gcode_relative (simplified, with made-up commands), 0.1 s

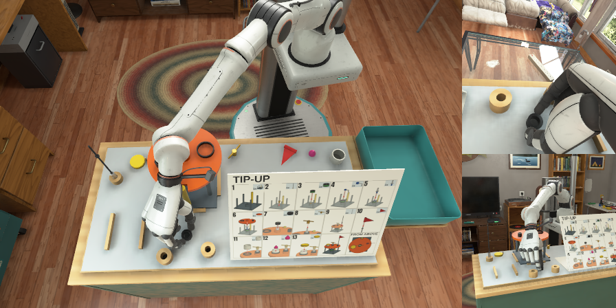R 683 -584 36, 17 20 -97, 77 -64 0, 15, tips 22 40 176, 22 91 177, 9 62 103, -14 57 92, -30 56 83. Camera 920 -484 892, -48 9 -87, 20 98 -1

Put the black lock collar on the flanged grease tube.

G91 G1 X0.0 Y0.0 Z0.0 A0.0 B0.0 C0.0 S16.3
M100 (thumb) -1.0 -8.8 1.6
M100 (index) -1.6 7.4 2.1
M100 (middle) 0.1 0.7 5.4
M100 (ring) 0.0 0.0 3.8
M100 (little) -0.9 -0.7 4.4
